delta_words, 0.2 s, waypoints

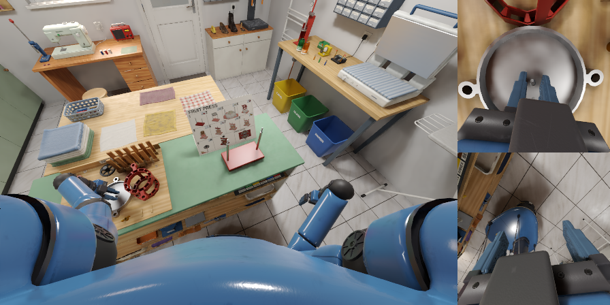R 402 754 195, 0 100 0, 94 0 -35, 94. L -621 822 268, 34 94 4, 11 0 -99, 24. Base. Camera 1704, 0 83 56, 100 0 0

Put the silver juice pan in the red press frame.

R right 0 L right 0 close 24 B500500500
